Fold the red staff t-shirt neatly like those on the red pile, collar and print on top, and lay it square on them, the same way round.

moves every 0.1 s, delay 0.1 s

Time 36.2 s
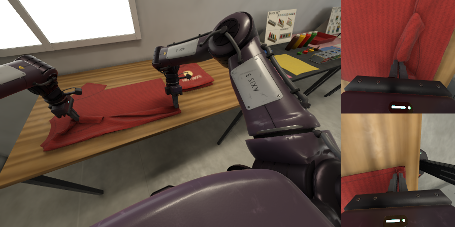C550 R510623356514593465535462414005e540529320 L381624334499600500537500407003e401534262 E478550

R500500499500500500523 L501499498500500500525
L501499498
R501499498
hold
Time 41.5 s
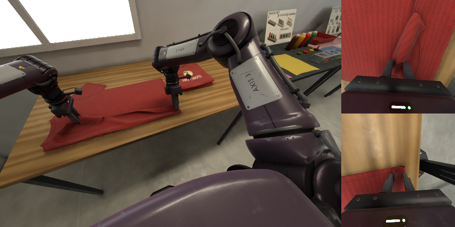C550 R510623356514593465535462414028e540529320 L381624334499600500537500407028e401534262 E478550

R498501506504501502500 L498500507504500501500
R497501510506501502500 L497500510505500502500
R497501511507500502500 L497500511506500502500
R496500511507500503500 L497500511506500502500
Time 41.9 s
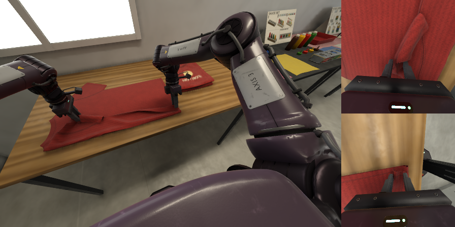C550 R509623359512595470535468412028e542529320 L380624338498600505537505407028e400535262 E478550

R496500511507500503500 L496499511507500503500
R496500511507500503500 L497499511507500503500
R496500511507500502500 L497500511506500502500
R495501511507500503500 L497500511506500502500
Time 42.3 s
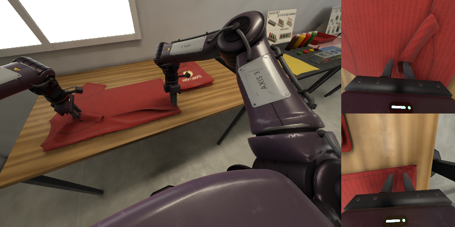C550 R507624364508598480536479409028e546528320 L378624343494599515536516408028e398535260 E478550

R495501511506500503500 L496500512506499503500
R496501511506500503500 L497500511506500503500
R496500511507500503500e504508503 L497500511506500502500
R496500511507500503500e504508503 L496499511506500502500
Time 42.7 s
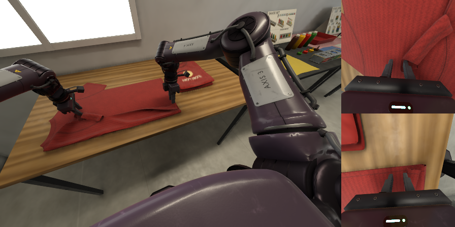C550 R504624370504599490537489408028e548529321 L377624349491597523536525410028e398536260 E478550

R496501511507500503500e502508503 L497499511506500503500
R495496512507500503500e501507503 L497496511506500502500
R495489513506500502500e497505502 L496490511505500502500
R495484514506500502500e494499500 L495484512505500502500
